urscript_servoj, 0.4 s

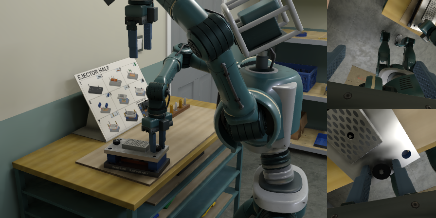R joints 103 13 -103 106 -80 77 -62, 369 11 99, 0 0 -100, -47 -88 0, 35. L joints -15 147 54 79 145 -115 38, 347 230 496, 0 0 -100, 0 -100 0, 110. Torso joints 412. Base. Camera -13 1266 713, 26 -91 -34, -96 -27 0
servoj([1.7966, 0.2322, -1.8012, 1.8470, -1.4015, 1.3443, -1.0775]) # right
rq_move(175) # right
servoj([-0.2674, 2.5604, 0.9462, 1.3797, 2.5244, -2.0071, 0.6699]) # left
rq_move(0) # left
set_torso([0.412])
set_base([0.000, 0.000, 0.0000])

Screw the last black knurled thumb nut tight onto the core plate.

servoj([1.7544, 0.2430, -1.7609, 1.8467, -1.4320, 1.3818, -1.9608]) # right
servoj([-0.2677, 2.5596, 0.9459, 1.3817, 2.5242, -2.0058, 0.6703]) # left
set_base([0.000, 0.000, -0.0001])
